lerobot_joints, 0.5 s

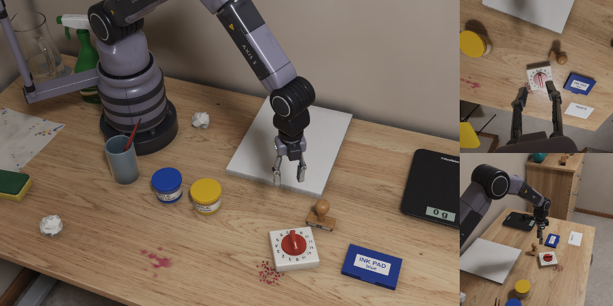R joints -23 49 84 0 47 35, 473 203 186, -1 0 -100, 21 98 0, 35. Camera 1130 -148 990, -67 24 -70, 38 92 -5
{"j1.pos": -23.2, "j2.pos": 48.8, "j3.pos": 84.3, "j4.pos": 0.0, "j5.pos": 47.4, "j6.pos": 35.3, "grip.pos": 38}

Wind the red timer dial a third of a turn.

{"j1.pos": -20.0, "j2.pos": 63.7, "j3.pos": 69.7, "j4.pos": -0.1, "j5.pos": 47.0, "j6.pos": 36.6, "grip.pos": 38}
